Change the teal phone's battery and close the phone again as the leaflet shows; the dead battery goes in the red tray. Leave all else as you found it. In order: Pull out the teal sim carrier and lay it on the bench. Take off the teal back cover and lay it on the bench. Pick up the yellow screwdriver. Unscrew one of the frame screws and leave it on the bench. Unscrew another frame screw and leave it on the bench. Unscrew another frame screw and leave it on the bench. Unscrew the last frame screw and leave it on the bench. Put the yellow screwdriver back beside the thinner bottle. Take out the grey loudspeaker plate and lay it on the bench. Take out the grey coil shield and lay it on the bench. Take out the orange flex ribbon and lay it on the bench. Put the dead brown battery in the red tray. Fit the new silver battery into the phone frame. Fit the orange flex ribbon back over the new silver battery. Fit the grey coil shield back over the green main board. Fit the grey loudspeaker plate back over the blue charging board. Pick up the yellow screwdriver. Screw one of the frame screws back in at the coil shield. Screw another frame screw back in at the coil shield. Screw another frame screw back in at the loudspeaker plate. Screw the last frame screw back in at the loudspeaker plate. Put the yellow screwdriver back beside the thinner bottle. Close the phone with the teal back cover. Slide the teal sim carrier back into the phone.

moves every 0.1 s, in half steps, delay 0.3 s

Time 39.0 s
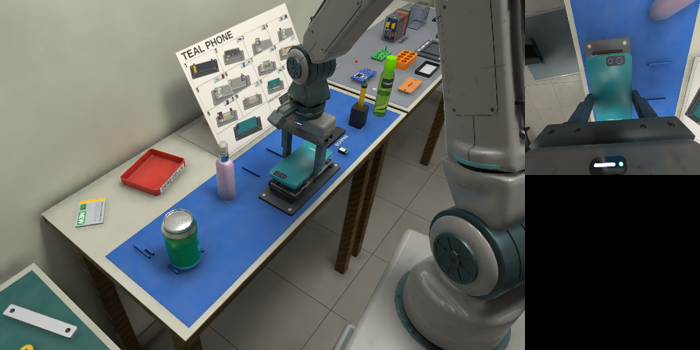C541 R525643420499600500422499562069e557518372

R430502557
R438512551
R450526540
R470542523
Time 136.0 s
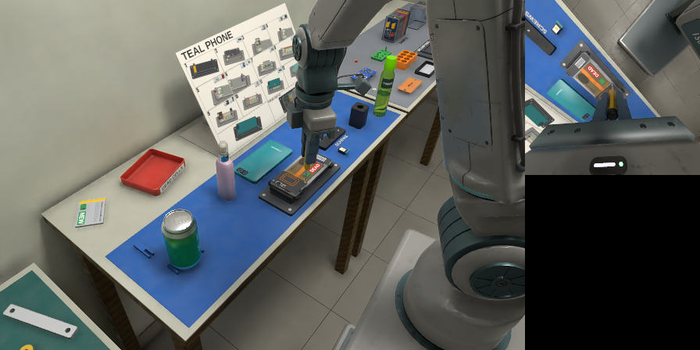C541 R528632409500600499546500411014e548513348

R498506501501370502500
R497506500501370502500
R497506500501370502500
R497506500500370500500
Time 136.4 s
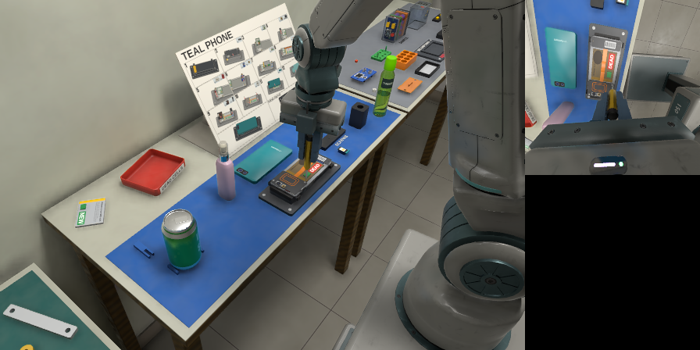C541 R528632409500600499600500491014e552512351

R497506500500370500500
R497506500501370502500
R499506498501368502500
R499506498500368503500
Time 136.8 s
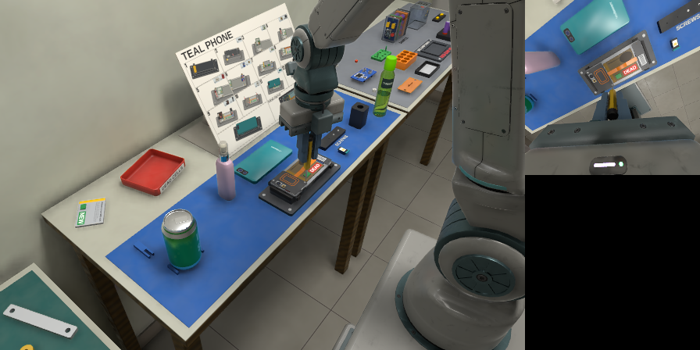C541 R528632409500600500577500564014e555512352

R499506498500370500500
R499506498500370500500
R499506498501370502500
R500506500500370503500
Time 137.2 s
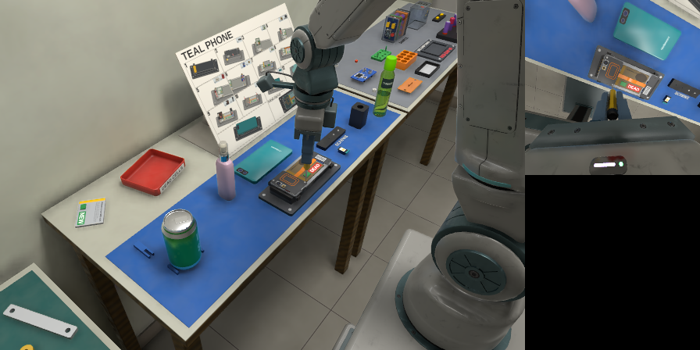C541 R528632409500600500497500600014e558511354

R500506500498370501500
R500506500500378500500
R500506500501420502500
R500506500501464502500
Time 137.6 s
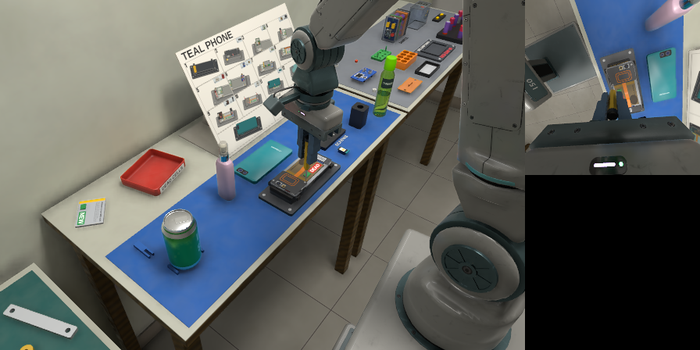C541 R528632409500600500420500560014e560511355

hold
hold
R500500500
R500496500500506500500
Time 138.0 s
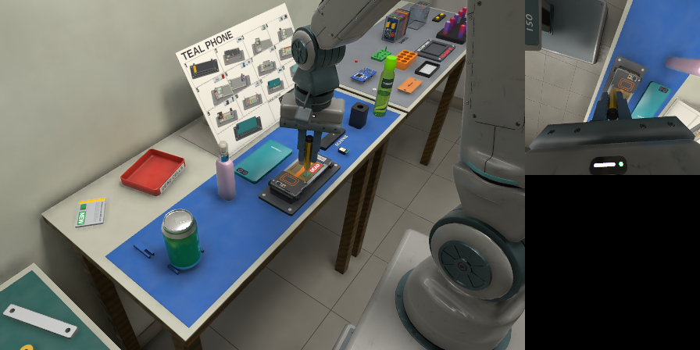C541 R528632408500600500402500518014e561511355

R500494500500548500500
R498494501500594500500
R497498500500620500500
R498500501500626500500
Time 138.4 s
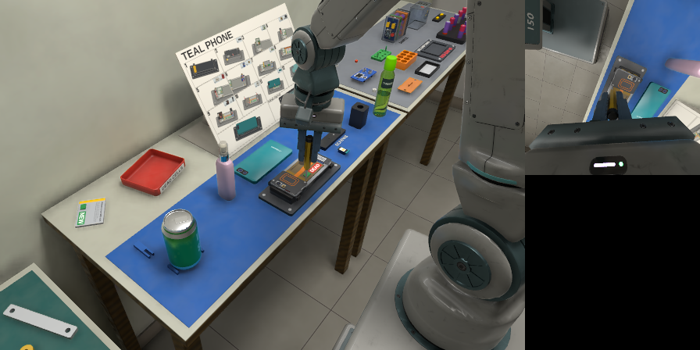C541 R528631408500600500405500530014e561511355

R498500501502626499500
R498500501502626499500
R498500501500628500500
R500500503500628500500
